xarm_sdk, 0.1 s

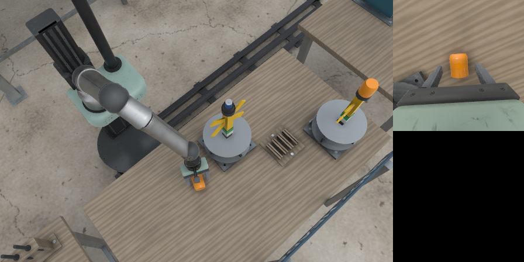R 619 104 766, 24 -10 -96, -38 -93 0, 78. Base. Camera 958 -67 2178, -34 21 -92, 64 76 -7
arm.set_servo_cartesian([618.9, 104.3, 765.8, -180.0, -15.3, -22.2])
arm.set_gripper_position(600)
base.move(0.0, 0.0, 0.0)

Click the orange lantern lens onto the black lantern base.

arm.set_servo_cartesian([629.2, 100.1, 734.8, -180.0, -15.3, -22.2])
base.move(-0.1, 0.0, 0.0)
